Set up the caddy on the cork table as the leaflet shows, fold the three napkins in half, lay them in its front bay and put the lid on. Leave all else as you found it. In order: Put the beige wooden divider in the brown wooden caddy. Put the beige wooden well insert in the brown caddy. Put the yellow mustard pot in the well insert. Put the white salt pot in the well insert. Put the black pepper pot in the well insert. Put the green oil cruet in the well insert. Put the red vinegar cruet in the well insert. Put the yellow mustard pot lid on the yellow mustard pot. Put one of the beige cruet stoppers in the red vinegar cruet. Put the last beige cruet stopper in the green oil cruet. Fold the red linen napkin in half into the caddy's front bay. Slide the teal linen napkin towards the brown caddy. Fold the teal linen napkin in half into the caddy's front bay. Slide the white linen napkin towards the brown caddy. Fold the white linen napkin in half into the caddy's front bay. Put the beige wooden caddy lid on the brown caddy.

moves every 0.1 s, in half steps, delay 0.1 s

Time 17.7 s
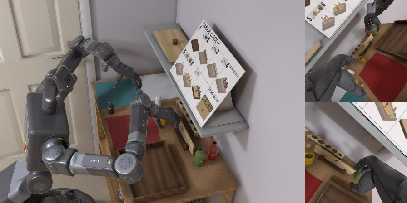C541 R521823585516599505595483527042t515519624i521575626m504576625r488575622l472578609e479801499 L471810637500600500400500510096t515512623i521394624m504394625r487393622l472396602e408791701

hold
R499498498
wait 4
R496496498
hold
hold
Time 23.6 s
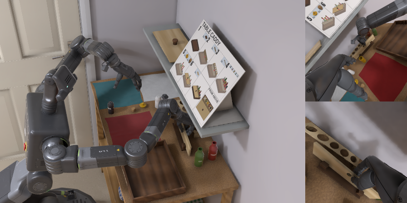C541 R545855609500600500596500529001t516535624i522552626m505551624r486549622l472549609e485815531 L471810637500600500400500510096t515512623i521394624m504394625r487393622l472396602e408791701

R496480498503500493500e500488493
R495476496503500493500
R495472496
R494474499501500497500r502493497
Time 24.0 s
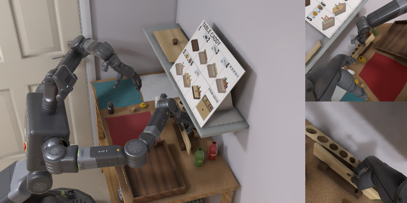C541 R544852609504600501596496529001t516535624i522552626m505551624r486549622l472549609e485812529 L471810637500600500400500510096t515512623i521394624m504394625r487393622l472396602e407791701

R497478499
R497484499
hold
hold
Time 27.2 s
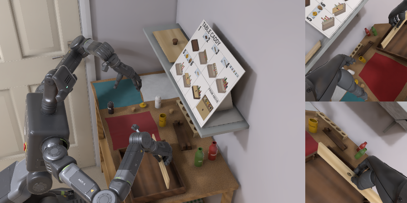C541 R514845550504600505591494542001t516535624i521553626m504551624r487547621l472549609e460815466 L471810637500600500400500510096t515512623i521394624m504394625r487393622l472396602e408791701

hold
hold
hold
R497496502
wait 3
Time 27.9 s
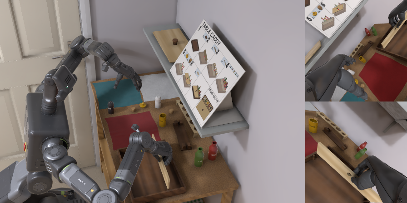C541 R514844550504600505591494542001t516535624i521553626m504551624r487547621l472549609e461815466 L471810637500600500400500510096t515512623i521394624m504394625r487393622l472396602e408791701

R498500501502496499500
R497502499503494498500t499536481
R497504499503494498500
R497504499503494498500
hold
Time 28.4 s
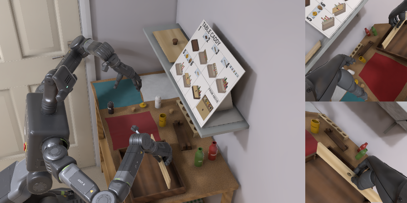C541 R514845550505600506589493544001t516535624i521553626m504551624r487548621l472549609e460815465 L471810637500600500400500510096t515512623i521394624m504394625r487393622l472396602e408791701

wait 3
R497498499
R497498499501502502500
R497500499
R497500499
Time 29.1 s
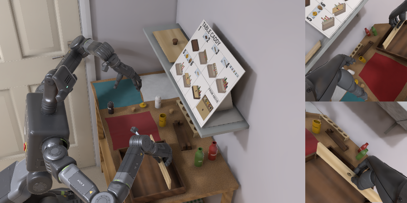C541 R514846550505600508589492545001t516535624i521553626m504551624r487548621l472549609e459816464 L471810637500600500400500510096t515512623i521394624m504394625r487393622l472396602e408791701

R497502499
R497504499
R497506502
R497506502
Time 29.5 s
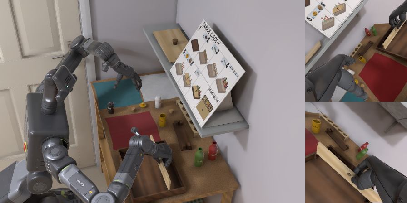C541 R514847550505600508589492545001t516535624i521553626m504551624r487548621l472549609e459816464 L471810637500600500400500510096t515512623i521394624m504394625r487393622l472396602e408791701

R498508501t498536481i497470483m501495497
R498510501
R498510501
R498510501
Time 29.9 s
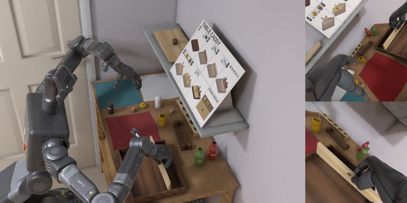C541 R514849550505600508589492545001t516535624i521553626m505551624r487548621l472549609e459817464 L471810637500600500400500510096t515512623i521394624m504394625r487393622l472396602e408791701

R497510499
R497510499
R497510499
R498510501
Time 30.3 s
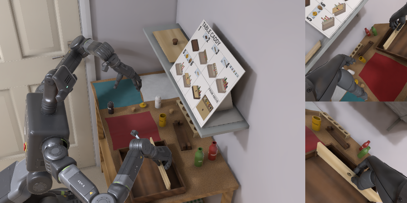C541 R514851550505600508589492545001t516535624i521553626m505551624r487548621l472549609e458818464 L471810637500600500400500510096t515512623i521394624m504394625r487393622l472396602e408791701

R498510501
R498508501
R497506499
R497504499
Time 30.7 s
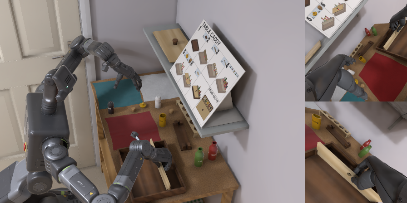C541 R514854550505600508589492545001t516535624i521553626m505551624r487548621l472549609e458819464 L471810637500600500400500510096t515512623i521394624m504394625r487393622l472396602e408791701

R497504499
R498504501
R498506501
R498498501
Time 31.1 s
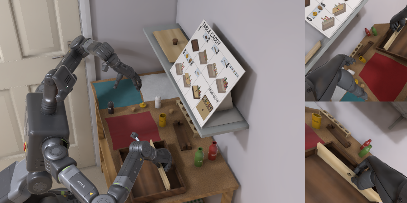C541 R514855550505600508589492545001t516535624i521553626m505551624r487548621l472549609e458819463 L471809637500600500400500510096t515512623i521394624m504394625r487393622l472396602e408791701

hold
hold
R497498499
hold
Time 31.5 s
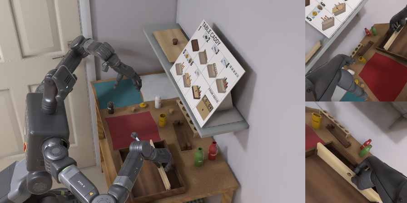C541 R514855550505600508589493545001t516535624i521553626m505551624r487548621l472549609e458819464 L472810637500600500400500510096t515512623i521394624m504394625r487393622l472396602e408792701

hold
Rt497521492i498482492m500497499r501496498
Rt500502500i500498500m500499500r500499500
Rt500499500i500501500m500501500r500501500l500501500
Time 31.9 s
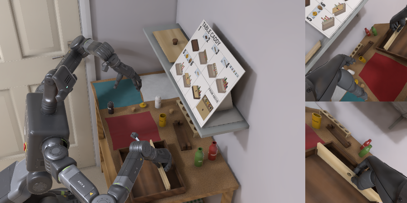C541 R514855550505600508589492545003t516534624i522553626m505551624r487548621l472549609e458819463 L471810637500600500400500510096t515512623i521394624m504394625r487393622l472396602e408791701

Rt500499500i499502500m500502500r500502500l500502500
Rt499499499i499502500m500503500r500503500l500503500
Rt499498500i500502500m500503500r500503500l500504500
Rt499493500i500511499m500509501r500512500l500509500
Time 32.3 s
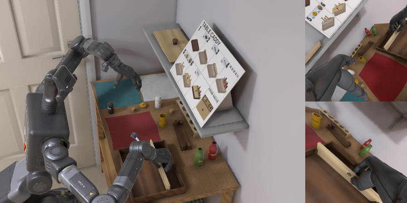C541 R514855550505600508589493545007t516532624i521556627m505554624r487550621l472552609e458819463 L471810637500600500400500510096t515512623i521394624m504394625r487393622l472396602e408791701

Rt499489500i500515499m500514501r500517501l500517500
Ri500514499m499514501r501514500l500515500
Rt500496500i500507500m499509500r501511500l500509500
Ri500502500l500507500
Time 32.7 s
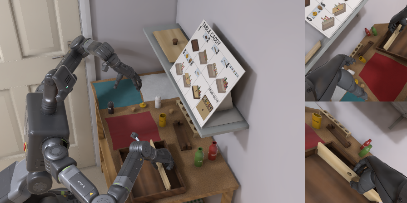C541 R514855550505600508589492545032t515522624i521570625m505568625r487566622l472568609e458819463 L471810637500600500400500510096t515512623i521394624m504394625r487393622l472396602e408791701

Rr500504500
hold
hold
hold
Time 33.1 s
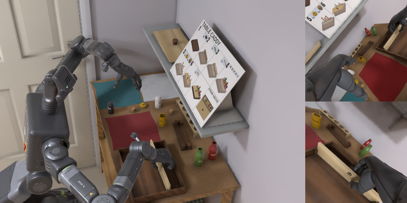C541 R514855550505600508589492545033t515522624i521571626m504571625r488571622l472573609e458819463 L471810637500600500400500510096t515512623i521394624m504394625r487393622l472396602e408791701

R498480501
R498460501501498497500
R499442503500494496500
R498438504499488494500
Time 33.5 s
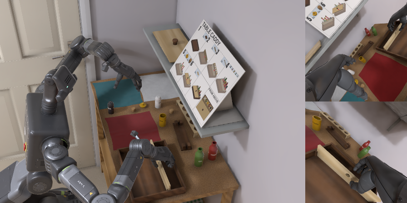C541 R514849550506600508588491546033t515522624i521571626m504571625r488572622l472573609e458817464 L471810637500600500400500510096t515512623i521394624m504394625r487393622l472396602e408791701

R498446508496480490500
R498460513495470484500
R500468514494466483500
R500470514493464481500
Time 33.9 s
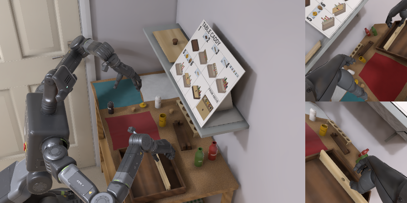C541 R514841552513599506578486561033t515522624i521571626m504571625r488572622l472573609e459816464 L471810637500600500400500510096t515512623i521394624m504394625r487393622l472396602e408791701

R498470513493464481500
R498470513493464481500
R500470512494466483500
R500470514496466482500
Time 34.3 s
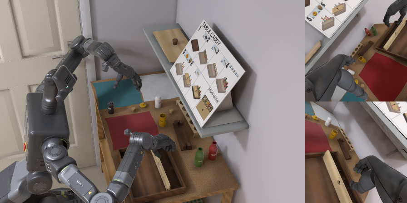C541 R515835555524597506559480578033t515522624i521571626m504571625r488572622l472573609e459815464 L471810637500600500400500510096t515512623i521394624m504394625r487393622l472396602e408791701

R498474513495466484500e500492500
R499476510495470484500
R500480507495478489500
R499486506497484492500
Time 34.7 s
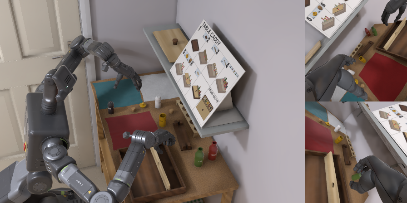C541 R516831557532594509540478589033t515522624i521571626m504571625r488572622l472573609e459814464 L471809637500600500400500510096t515512623i521394624m504394625r487393622l472396602e408791701

hold
R498496501
hold
hold
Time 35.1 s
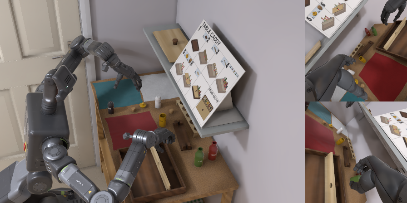C541 R516830557533594510537478590033t515522624i521571626m504571625r488572622l472573609e459814464 L471810637500600500400500510096t515512623i521394624m504394625r487393622l472396602e408791701

hold
Rt500495501i499507501m500494497r500498499
Rt499484502i497519502m501480483r501483490l502492498
Rt500473500i495528499m501475466r502471473l506472485
Rt500472498i495526497m502482458r502473455l507466467
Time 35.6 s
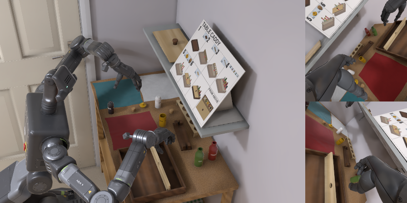C541 R516830557533594510537478590048t515507626i518590627m505550607r488553610l475561606e459814464 L471810637500600500400500510096t515512623i521394624m504394625r487393622l472396602e408791701

Rt501480497i498516496m501494469r502488460l504477458
Ri498507498m501498487r501497477l501493467
Rt500497499m500500494l500500486
Rr500500495l501500495
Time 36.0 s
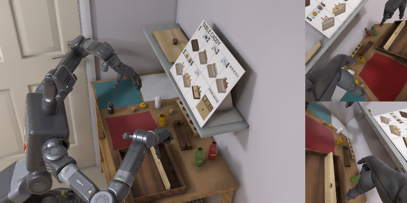C541 R516830557533594510537478590072t515488623i515606624m506544577r490540571l479538563e459814464 L471810637500600500400500510096t515512623i521394624m504394625r487393622l472396602e408791701

Ri500499500l500501497
Rr500500498l500500498 L499498498 B500500501
Rr500500499l500501499 L499498494500502500500 B501500503
L503498489 B501500507
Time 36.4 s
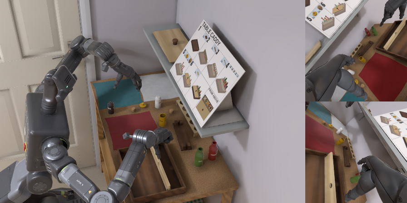C541 R516830558533594510536478590072t515488623i515605624m506544574r490540567l479539560e459814465 L471809637500600500400500510096t515512623i521394624m504394625r487393622l472396602e408791701

L505498485500504500500 B502500510
L506498480500506500500 B502500513
L504498476500508500500 B502500515
L506498472500508500500 B503500518
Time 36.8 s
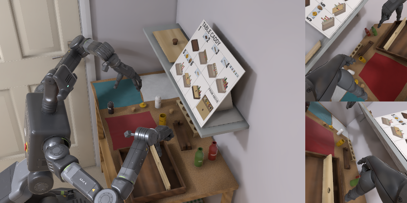C541 R517830563533594511533478592072t515488623i515605623m506544574r490540566l479539560e464814468 L472810637500600500400500510096t515512623i521394624m504394625r487393622l472396602e407791700

L507498470499508498500 B503500520
L510498468499508498500 B504500521
L511500465500510500500 B503500522
L510496463500510500500 B504500524
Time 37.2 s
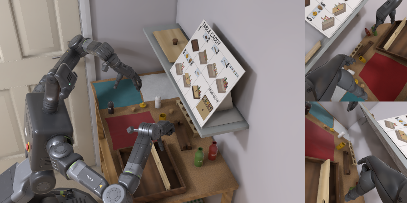C541 R519830571532594512529478593072t515488623i515605623m506544574r490540566l479539560e469814473 L471809637500600500400500510096t515512623i521394624m504394625r487393622l472396602e406790700

L511498460500510500500 B504500525
L509498461500510500500 B504500524
L512500462500510500500 B504500523
L510498463499510498500 B504500523
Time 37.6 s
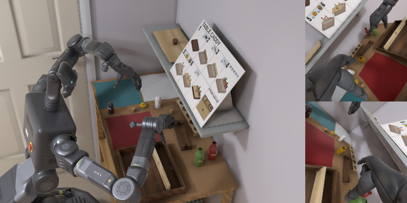C541 R520830583531594515521478595072t515488623i515605623m506544574r490540566l479539560e479814482 L471810637499600500400499510096t515512623i521394624m504394625r487393622l472396602e404789699

L509496466499510498500 B504500522
L509498469500508500500 B503500521
L506498472500508500500 B503500518
L505498474500506500500 B502500516
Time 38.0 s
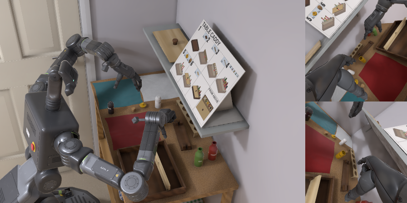C541 R521830592530594517515478596072t515488623i515605623m506544574r490540566l479539560e486814489 L471810637500600500400500510096t515512623i521394624m504394625r487393622l472396602e402788699

L503498479499506498500 B502500513
L504498483500504500500 B502501511
L501498490e504494495 B502500508
L501498494500502500500 B501500505
